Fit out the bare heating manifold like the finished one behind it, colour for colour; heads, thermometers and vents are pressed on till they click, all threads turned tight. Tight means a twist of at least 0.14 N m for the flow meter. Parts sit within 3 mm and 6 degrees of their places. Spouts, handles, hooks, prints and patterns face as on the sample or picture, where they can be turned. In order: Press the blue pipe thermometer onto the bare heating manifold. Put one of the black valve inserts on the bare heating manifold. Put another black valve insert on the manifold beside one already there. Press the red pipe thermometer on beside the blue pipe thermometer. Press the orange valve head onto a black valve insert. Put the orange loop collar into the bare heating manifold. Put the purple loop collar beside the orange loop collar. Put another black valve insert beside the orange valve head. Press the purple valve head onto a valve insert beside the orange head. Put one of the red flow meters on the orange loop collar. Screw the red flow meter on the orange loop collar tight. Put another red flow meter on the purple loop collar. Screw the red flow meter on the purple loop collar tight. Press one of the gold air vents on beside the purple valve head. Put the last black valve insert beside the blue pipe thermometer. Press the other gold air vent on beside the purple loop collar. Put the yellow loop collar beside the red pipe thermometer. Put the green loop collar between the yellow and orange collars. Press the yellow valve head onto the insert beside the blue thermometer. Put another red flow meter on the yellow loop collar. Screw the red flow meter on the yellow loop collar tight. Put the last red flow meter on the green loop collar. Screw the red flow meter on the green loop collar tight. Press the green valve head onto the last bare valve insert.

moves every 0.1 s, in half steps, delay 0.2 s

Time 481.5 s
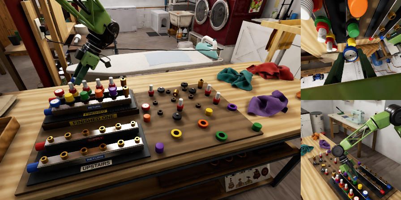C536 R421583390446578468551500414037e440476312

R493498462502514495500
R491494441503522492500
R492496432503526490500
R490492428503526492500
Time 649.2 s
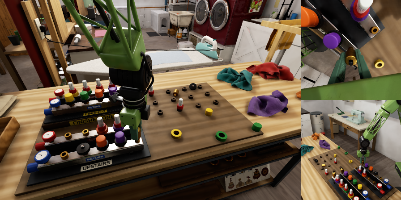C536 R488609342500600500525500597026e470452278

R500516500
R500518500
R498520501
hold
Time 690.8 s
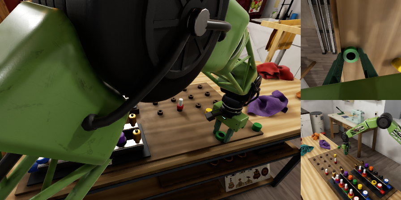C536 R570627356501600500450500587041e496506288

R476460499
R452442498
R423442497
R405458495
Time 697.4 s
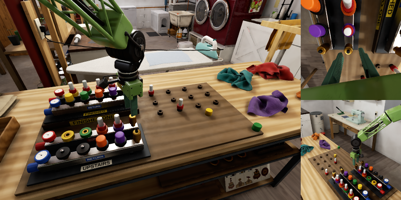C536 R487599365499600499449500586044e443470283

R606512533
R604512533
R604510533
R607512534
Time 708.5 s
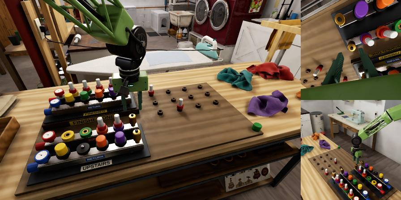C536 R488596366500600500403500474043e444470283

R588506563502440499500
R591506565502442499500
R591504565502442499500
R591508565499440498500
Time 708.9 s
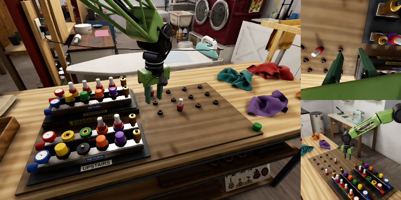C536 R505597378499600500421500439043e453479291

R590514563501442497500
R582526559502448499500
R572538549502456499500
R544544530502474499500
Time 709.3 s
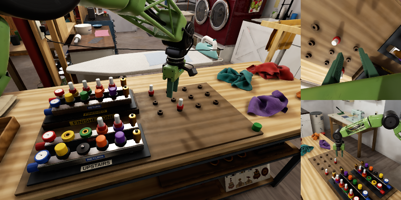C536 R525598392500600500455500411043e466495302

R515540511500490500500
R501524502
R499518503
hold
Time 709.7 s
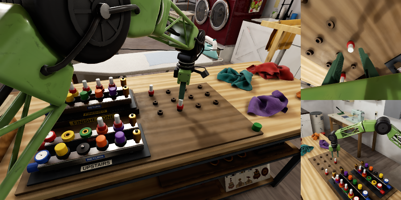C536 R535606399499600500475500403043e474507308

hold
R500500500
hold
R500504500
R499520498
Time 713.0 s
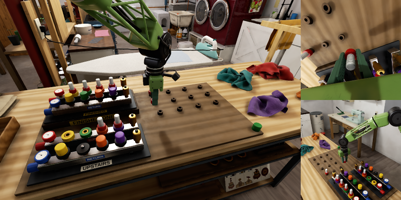C536 R501604383500600500515500401029e454484296

R401480452499466503500
R399478453498466501500
R401478454500468500500
R401478454501468502500
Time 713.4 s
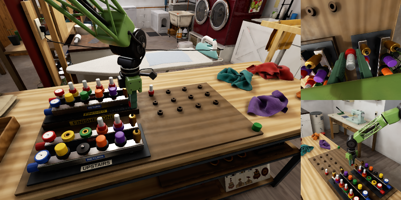C536 R479599372499600500539500408029e441472287

R403480453499468503500
R402480451498468501500
R401480454498468501500
R401482452499468503500
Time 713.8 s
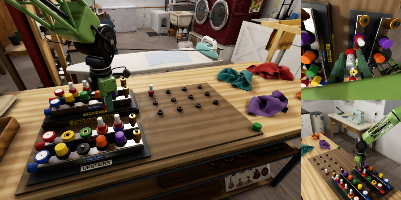C536 R458595362499600500560500420029e428462277

R401496454499466503500
R403510453498468501500
R417536460498470501500
R436560470499474503500
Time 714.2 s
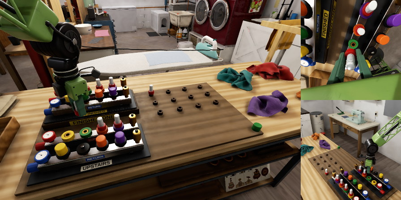C536 R437593352499600499578500438029e416455268

R464564485499484503500
R487552494
R497532499
R500516500
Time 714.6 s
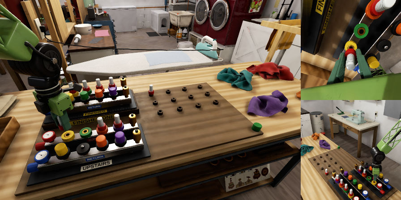C536 R425606346498600498587500451029e411457271

hold
R501504502
hold
R500500500
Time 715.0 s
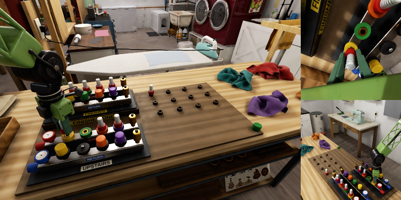C536 R425608346498600498587501450029e411457273

hold
hold
R502506499501500497500
R504512498
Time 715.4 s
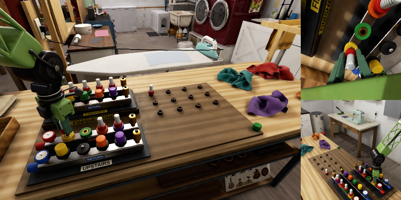C536 R425608346498600498587501450029e411457273

R502514499
R500512500
R500508500
R502502499500506500500
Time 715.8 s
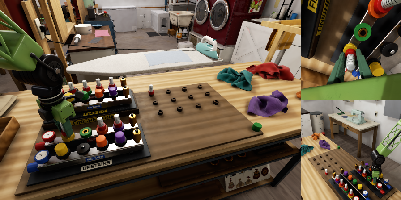C536 R425610346499600499587500450029e411458274

R500502500500534500500
R500502500500566500500
R500502500500582500500
R500502500500584500500
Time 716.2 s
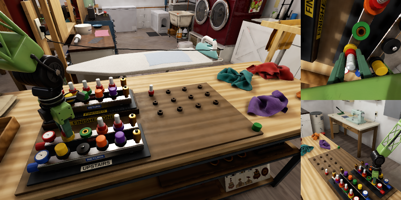C536 R425611346499600499572500431029e411458275

R500502500500584500500
R500502500500584500500
R500502500498584501500
R500502500500584500500
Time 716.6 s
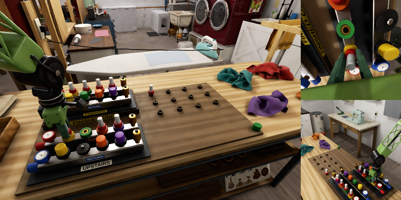C536 R425611346499600500526500403029e412458274

R500502500500582500500
R500502500498582501500
R500502500500582500500
R500502500500582500500
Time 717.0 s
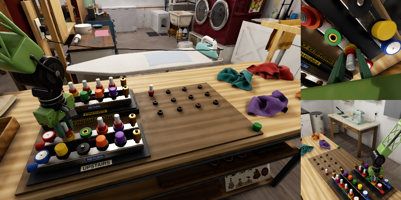C536 R425611346498600501465500406029e412458274

R500502500498582501500
R500502500500580500500
R500502500500580500500
R500502500498582501500
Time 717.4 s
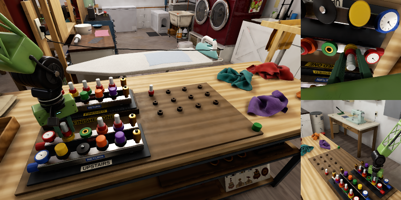C536 R425611346499600502418500443029e411458274

R500502500500582500500
R500502500500580500500
R502502499498580501500
R502502499500580500500
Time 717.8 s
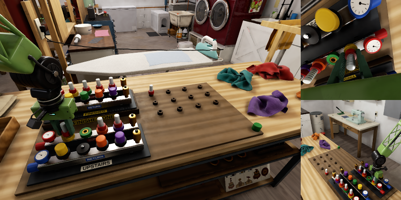C536 R425611346500600502400500500029e411458274

R500502500500582500500
R500502500498582501500
R500502500500580500500
R502502499500580500500
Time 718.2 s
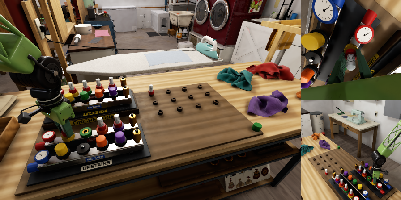C536 R425611346501600501423500564029e411458274

R502502499500580500500
R502502499500582500500
R500502500500582500500
R500502500500580500500
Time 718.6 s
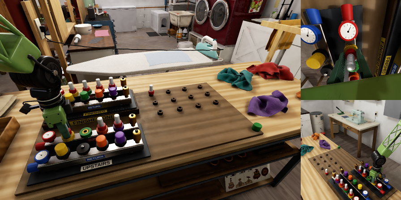C536 R425611346501600501465500594029e411458274

R502502499500580500500
R502502499500582500500
R502502499500582500500
R500502500500580500500
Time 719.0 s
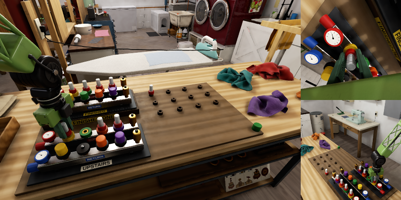C536 R425611346501600500525500597029e411458274

R500502500500582500500
R500502500500584500500
R502502499500584500500
R502502499500584500500
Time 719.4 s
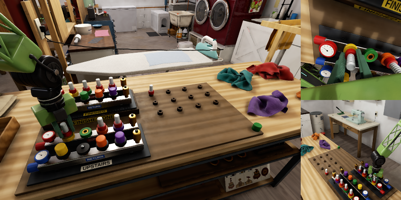C536 R425611346501600499581500558029e411458275

R500502500500584500500
R500502500500562500500
R500502500500528500500
hold
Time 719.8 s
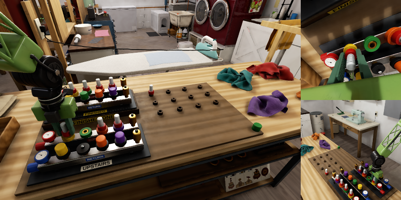C536 R425611346500600499600500509029e411458275

hold
R500500500500500500500
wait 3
R500500500500500500510
hold
hold
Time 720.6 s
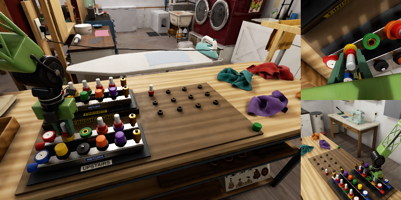C536 R425611346500600499600500502029e411458275

hold
R500500500500496500500
R500500500500468500500
R502500499500436500500
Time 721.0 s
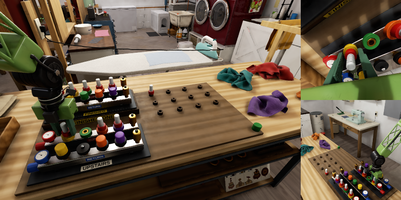C536 R425611346500600499600500502039e411458275

R503502501500420500500
R503502501500418500500
R500500500500418500500
R499498498500418500500
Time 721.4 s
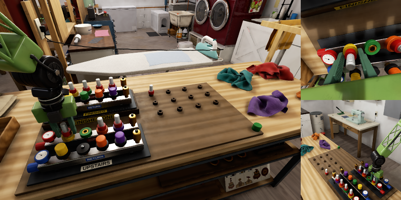C536 R426611346501600499591500541039e411458275

R500500500500418500500
R501502502500418500500
R500500500500418500500
R500500500500418500500
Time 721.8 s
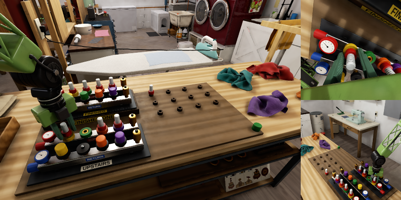C536 R426611346501600500551500586039e411458275

R500500500500418500500
R501500502500418500500
R500500500500420500500
R500500500500422500500
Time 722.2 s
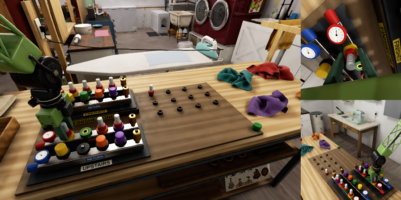C536 R426611346502600500492500600039e411458274

R500500500500422500500
R500500500498420501500
R498500501498420501500
R498500501500420500500
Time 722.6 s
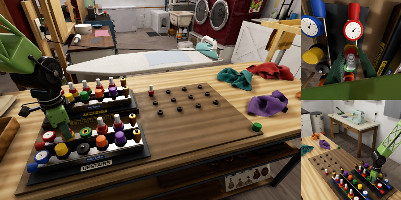C536 R426611346501600501437500578039e411458274

R500500500500420500500
R500500500500422500500
R500502500500422500500
R499500498500420500500
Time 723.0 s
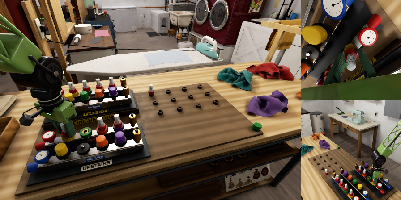C536 R426611346501600501404500529039e411458274

R500500500500420500500
R500500500501422502500
R500500500500422500500
R500500500500420500500
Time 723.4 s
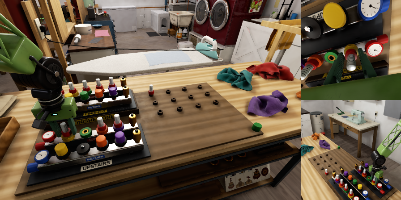C536 R426611346500600501405500470039e411458274

R498500501500420500500
R500500500500420500500
R500500500500420500500
R500500500500418500500
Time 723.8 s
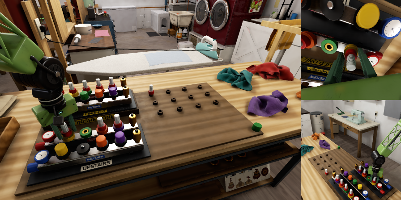C536 R425611346499600501438500422039e412458274

R500500500500440500500
R500500500500472500500
hold
R500500500500500500480
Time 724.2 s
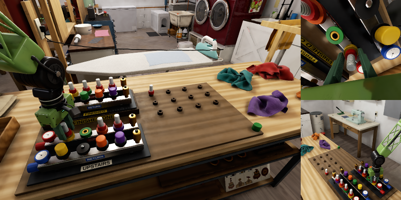C536 R425611346499600500488500401039e412458275

hold
hold
hold
hold
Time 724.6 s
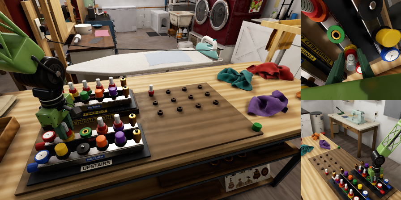C536 R425611346499600500491500400030e412458275

hold
hold
R500500500500522500500
R500500500500556500500
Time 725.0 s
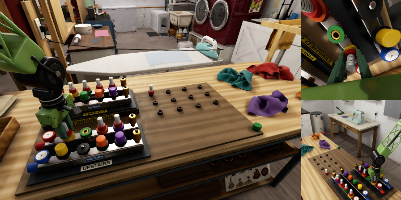C536 R425611346499600500491500400029e412458275

R500500500500576500500
R500500500500580500500
R501500502500580500500
R501500502500580500500
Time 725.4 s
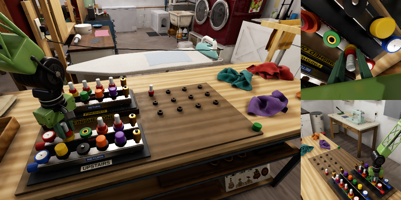C536 R425611346499600501458500409029e412458274

R501500502500578500500
R501500502500578500500
R501500502500580500500
R501500502500580500500
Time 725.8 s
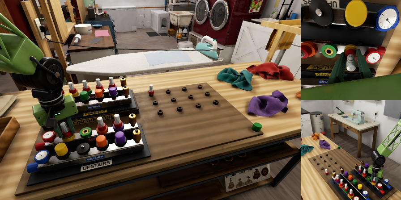C536 R425611346499600501414500449029e412458274

R501500502500580500500
R501500502500580500500
R503500501500578500500
R503500501500578500500
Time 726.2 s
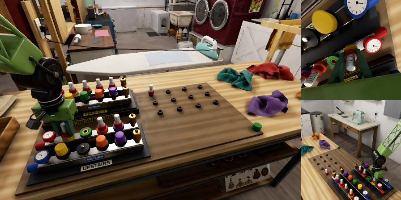C536 R425611346500600502400500506029e411458274

R503500501500580500500
R503500501500580500500
R503500501500580500500
R503498501500580500500
